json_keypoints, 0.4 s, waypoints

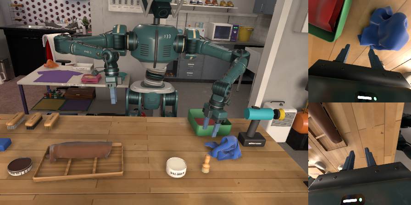R 429 -200 172, 21 8 -97, -98 0 -21, 31. L 531 250 84, 3 -8 -100, 93 37 0, 56. Base. Camera 1352 -60 604, -90 5 -43, 3 100 6
{"right": {"points": [403.6, -210.2, 288.9, 454.0, -200.4, 177.4, 404.0, -200.3, 166.6]}, "left": {"points": [528.1, 260.0, 203.6, 566.8, 264.4, 83.8, 495.7, 236.5, 84.1]}, "base": [0.0, 0.0, 0.000]}

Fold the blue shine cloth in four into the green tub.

{"right": {"points": [403.7, -210.2, 288.8, 454.0, -200.4, 177.4, 404.1, -200.3, 166.5]}, "left": {"points": [536.3, 261.5, 192.3, 573.2, 253.6, 72.6, 499.8, 251.4, 72.7]}, "base": [0.0, -0.2, 0.000]}
